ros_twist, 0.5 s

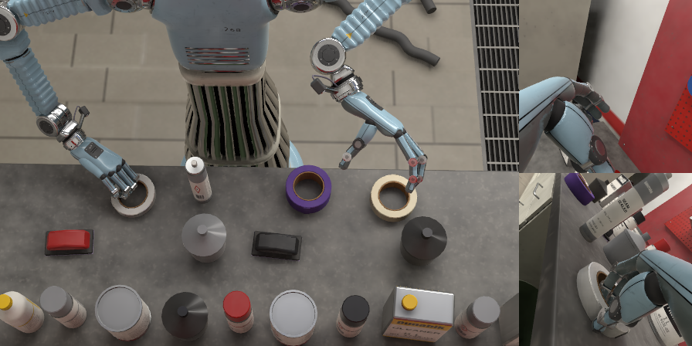R 306 -275 20, 31 1 -95, 45 88 15, 14, tips 15 74 128, 25 105 127, 6 103 127, -11 109 122, -28 102 106. L 472 344 546, 76 -25 -60, -34 -94 -5, 108, tips 16 -23 126, 25 -155 127, 7 -155 127, -11 -156 122, -28 -156 103. Camera 1024 172 1937, -37 -4 -93, -3 100 -3

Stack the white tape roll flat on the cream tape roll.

right_twist: {linear: {x: 0.007, y: 0.005, z: 0.081}, angular: {x: 0.00, y: 0.00, z: 0.00}}
right_gripper: {position: 0.000}
right_thumb: {thumb_x: 0.000, thumb_y: -0.012, thumb_z: 0.005}
right_index: {index_x: -0.001, index_y: 0.009, index_z: 0.002}
right_middle: {middle_x: 0.001, middle_y: 0.002, middle_z: 0.002}
right_ring: {ring_x: 0.000, ring_y: 0.000, ring_z: 0.000}
right_little: {little_x: 0.000, little_y: 0.000, little_z: 0.000}
left_twist: {linear: {x: 0.000, y: 0.000, z: 0.000}, angular: {x: 0.00, y: 0.00, z: 0.00}}
left_gripper: {position: 0.108}
left_thumb: {thumb_x: 0.000, thumb_y: 0.000, thumb_z: 0.000}
left_index: {index_x: 0.000, index_y: 0.000, index_z: 0.000}
left_middle: {middle_x: 0.000, middle_y: 0.000, middle_z: 0.000}
left_ring: {ring_x: 0.000, ring_y: 0.000, ring_z: 0.000}
left_little: {little_x: 0.000, little_y: 0.000, little_z: 0.000}
